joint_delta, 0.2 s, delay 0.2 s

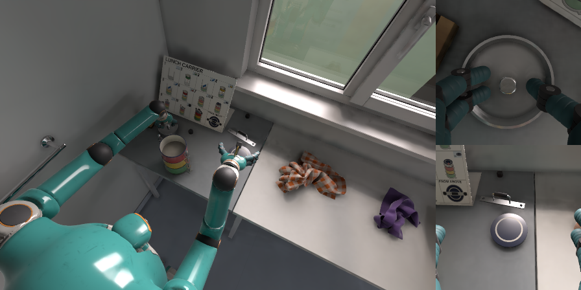R joints 49 3 9 118 1 -103 89, 579 -189 261, 81 9 -58, 11 -99 1, 126, tips 0 -75 145, 12 74 146, -12 74 147. L joints 69 23 -24 45 28 -83 137, 682 250 44, 30 15 -94, 48 -88 2, 36, tips 0 27 145, 12 -26 147, -12 -26 147. Torso joints 484. Base. Camera 137 -286 997, 49 21 -85, 44 -90 4

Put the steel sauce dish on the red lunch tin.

R493507505505514492487500t500500500i500500500m500500500 L499499500498499502500494t500495500i500505500m500505500 B500500500
